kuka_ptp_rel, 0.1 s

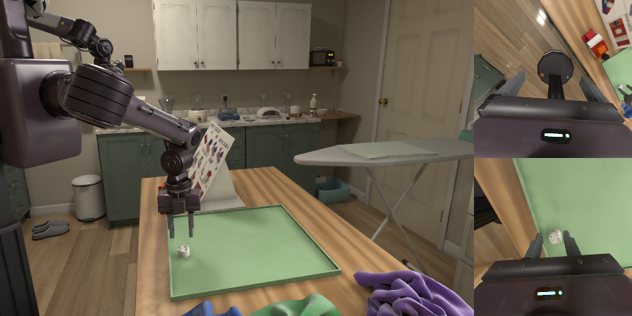R joints 81 124 -109 136 -67 -15 -118, 177 -424 64, 0 0 -100, 58 -81 0, 40. L joints 163 19 -128 118 -49 55 -173, 369 66 370, 0 0 -100, 0 -100 0, 110. Torso joints 739. Base. Camera -440 -956 497, 84 48 -27, 49 -87 -1

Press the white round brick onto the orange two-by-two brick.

R: PTP_REL {A1 -0.30, A2 0.57, A3 -0.99, A4 -0.72, A5 1.38, A6 -0.34, A7 -1.20}
